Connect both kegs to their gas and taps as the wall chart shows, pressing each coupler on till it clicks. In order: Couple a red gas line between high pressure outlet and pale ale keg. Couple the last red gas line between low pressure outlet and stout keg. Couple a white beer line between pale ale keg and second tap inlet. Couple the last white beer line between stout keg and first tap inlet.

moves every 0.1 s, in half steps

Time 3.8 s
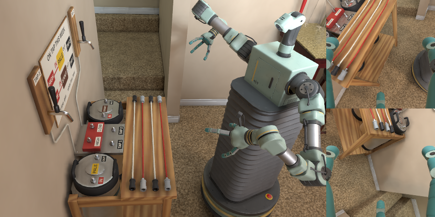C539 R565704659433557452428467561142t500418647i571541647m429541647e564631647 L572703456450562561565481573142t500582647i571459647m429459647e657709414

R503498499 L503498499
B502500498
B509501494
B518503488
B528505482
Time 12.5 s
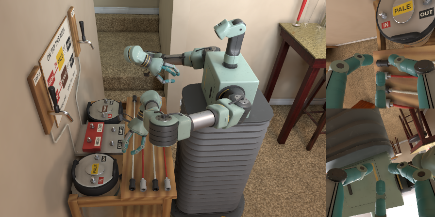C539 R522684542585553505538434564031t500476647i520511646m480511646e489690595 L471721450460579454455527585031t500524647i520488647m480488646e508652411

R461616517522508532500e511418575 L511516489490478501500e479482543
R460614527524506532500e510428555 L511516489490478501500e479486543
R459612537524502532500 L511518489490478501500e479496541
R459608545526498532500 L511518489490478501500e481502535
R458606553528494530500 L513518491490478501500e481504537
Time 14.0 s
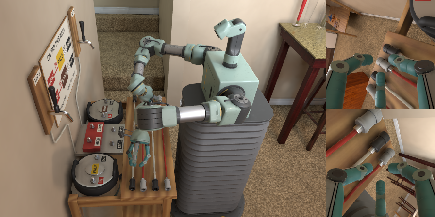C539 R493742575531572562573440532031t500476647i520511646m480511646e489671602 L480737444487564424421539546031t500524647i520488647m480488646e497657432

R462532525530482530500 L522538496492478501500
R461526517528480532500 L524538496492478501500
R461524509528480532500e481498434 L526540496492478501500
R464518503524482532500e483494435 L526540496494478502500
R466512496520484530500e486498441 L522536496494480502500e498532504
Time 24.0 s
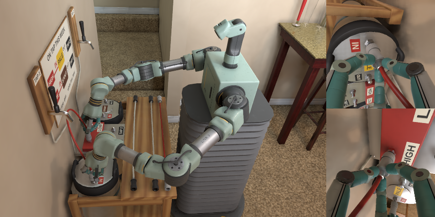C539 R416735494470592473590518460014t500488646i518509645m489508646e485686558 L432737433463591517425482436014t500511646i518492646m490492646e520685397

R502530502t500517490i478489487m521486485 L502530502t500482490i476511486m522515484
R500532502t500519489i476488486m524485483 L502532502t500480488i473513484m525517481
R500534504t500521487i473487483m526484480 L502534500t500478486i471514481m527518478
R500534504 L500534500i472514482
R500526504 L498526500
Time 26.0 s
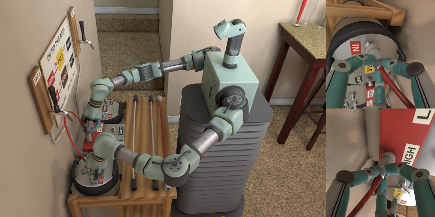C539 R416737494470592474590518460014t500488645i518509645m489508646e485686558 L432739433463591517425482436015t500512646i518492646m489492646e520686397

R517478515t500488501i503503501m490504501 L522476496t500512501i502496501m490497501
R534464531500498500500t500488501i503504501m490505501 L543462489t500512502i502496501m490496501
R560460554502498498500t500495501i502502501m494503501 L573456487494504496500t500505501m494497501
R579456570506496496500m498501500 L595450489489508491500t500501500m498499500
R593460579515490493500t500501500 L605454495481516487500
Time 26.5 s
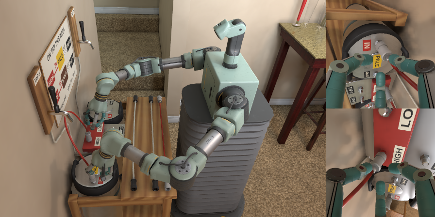C539 R424730501470592474590518461032t500475647i521512647m479512647e484685572 L442732431465592515424481438032t500524647i520488647m479488647e526681390

R596466583523484488500t500501500m501500500 L604464503475520480500
R598474583531480484500 L596474509470526478500
R596482583535480482500 L589482512468526476500
R594488583537478483500 L585488516468526476500
R594492583537478483500 L583492520468526476500
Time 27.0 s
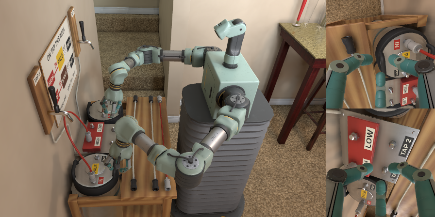C539 R444725519481598491596517477031t500476647i520512647m480512647e485675588 L463726432480598500412482456032t500524646i520488647m479488647e529672387

R594496581537478481500 L581496522468526476500
R595500579537478481500 L577498522468526476500
R591504577537476481500 L573502523468526478500
R587508576537476483500e505468514 L571506523468526478500
R585510574537476483500e503476508 L571508523468526478500
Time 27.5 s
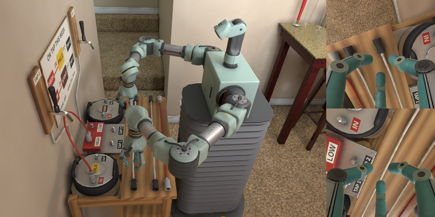C539 R464725536492598516600508498031t500476647i520512647m480512647e486666595 L479727436495598479403490478032t500524646i520488647m479488647e523665391

R585512572537478483500 L569510523468526478500
R583514570537478483500 L566510525468526478500
R581518570537478483500 L564516525468526478500
R579522568537478483500 L565518523468526476500
R575522568537478483500 L563520523468526478500
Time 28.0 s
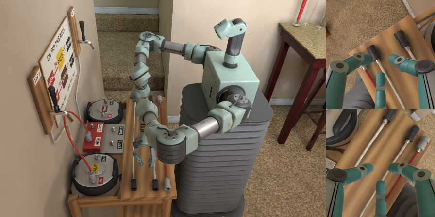C539 R481729552498591542599495515031t500476647i520512647m480512647e487661596 L494730440504590456400504498032t500524646i520488647m479488647e513660402

R574526565537478483500 L561524522468524478500
R572528565537478483500 L559526522468524478500
R570532563537478485500 L557530520468524478500e443502596
R568536561537476485500 L555534518468526478500e447514598
R564542559537476485500 L551538516468526478500
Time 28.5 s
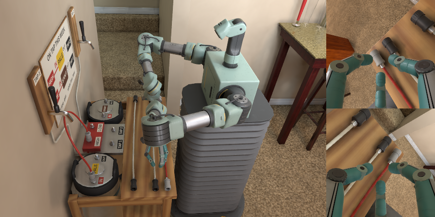C539 R496735567499576565593477528031t500476647i520512647m480512647e486662592 L506736444507575434403522514032t500524646i520488647m479488647e501660420

R560546556535478484500 L549544512470526478500
R551548550533480484500 L540546507471524480500
R539550543529484488500 L534548502475520482500
R528548532521488491500 L524546500483514487500
R516542523 L516540497490508493500
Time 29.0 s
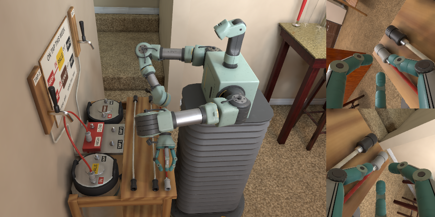C539 R506746578495559581586461533031t500476647i520512647m480512647e484672582 L514746445505559419411539523032t500524646i520488647m479488647e494671438

R509526513 L508526497496502498500
hold
R502500500500500500500
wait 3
L502498498
R500498498
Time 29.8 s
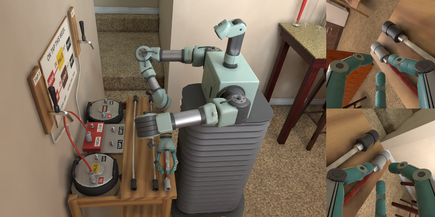C539 R507749580495557582585459534031t500476647i520512647m480512647e484675582 L515749445505557418412541523032t500524646i520488647m479488647e494674440

L500500496
hold
R502498498
hold
hold
R503512508 L502510496
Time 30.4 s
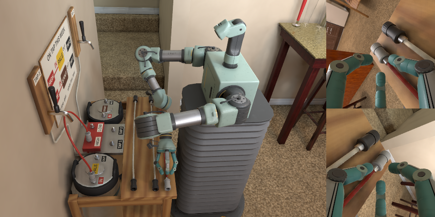C539 R507749579495557582585459534031t500476647i520512647m480512647e484675582 L515750444505557418412541523032t500524646i520488647m479488647e494674439

R503526518 L503522490
R502536524 L503532484
R500534522 L503532482
R501528516 L503528484
R501522510 L505520488
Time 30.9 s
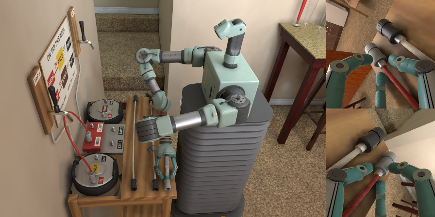C539 R506756583495557582585459533031t500477647i520512647m480512647e485679584 L515756442505557418412541523032t500524646i520488647m479488647e495679438

L502512494
hold
Rt500502502i495497500m502496501 L502506498t500498502i495503500m502503501
Lt500498502
Rt500502501i499499499m502496500 Li499501500m502504501
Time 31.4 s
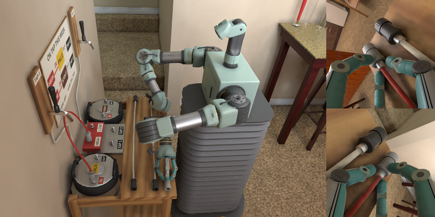C539 R506757584495557582585460533024t500483646i520512648m484512647e485680585 L515757441505557418411540523025t500518646i520489648m483488646e495679438

Rt500503501m503496500 Lt500497501m503504500
Rt500504501i499500499m503496500 Lt500496501m504504500
R502504502m503496500 Lm504504500
Rt500498501i499500500m503496500 Lt500501500m504504500
Rt500506497i488493495m509493495 Lt500496498i492505497m505504497
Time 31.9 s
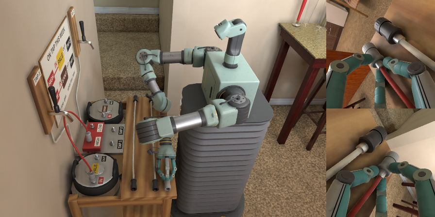C539 R506757584495557582585459533019t500487646i521512647m488509647e485680584 L515757441505557418412541523019t500514646i521488647m488492647e495680438

Rt500515492i478487488m519487487 Lt500488493i481511490m515510489
Rt500522486i470482480m526483478 Lt500479488i471516482m524515481
Rt500521487m525484480 Lt500478487i469517480m526516480
Ri471484482m525483480 Li470517481m526516480
hold
hold
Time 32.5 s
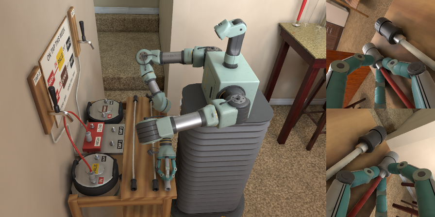C539 R507757584495557582585459533015t500489645i520511646m490508646e485681584 L515757441505557418412541523015t500512645i519489646m489493646e495680438

R498478500 L498476502
R494452502496502500500e500462522 L492452503504500500500
R484430503488506505500 L479428509512492507500
R477424506477514508500t500515491i480489489m519487486 L473422512519484513500t500481489i476513485m523515483
R470428506469518514500t500514492i481490490m518488487 L465426518527476520500t500486492i481510489m518512487
